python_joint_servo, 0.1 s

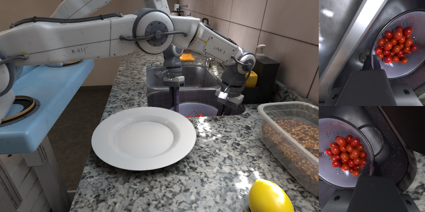R joints -17 77 40 5 68 -31, 833 3 96, -10 6 -99, 71 -70 -11, 10. L joints 3 49 110 37 25 5, 693 148 92, 2 -25 -97, 67 -72 20, 7. Torso joints 729. Camera 582 -571 506, 6 88 -48, 100 -7 -2
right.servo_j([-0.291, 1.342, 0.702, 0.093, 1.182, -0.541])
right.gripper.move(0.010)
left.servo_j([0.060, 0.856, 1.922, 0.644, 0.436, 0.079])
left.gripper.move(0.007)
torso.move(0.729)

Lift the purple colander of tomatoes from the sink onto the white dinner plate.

right.servo_j([-0.292, 1.341, 0.702, 0.094, 1.183, -0.540])
right.gripper.move(0.000)
left.servo_j([0.060, 0.855, 1.922, 0.641, 0.437, 0.080])
left.gripper.move(0.000)
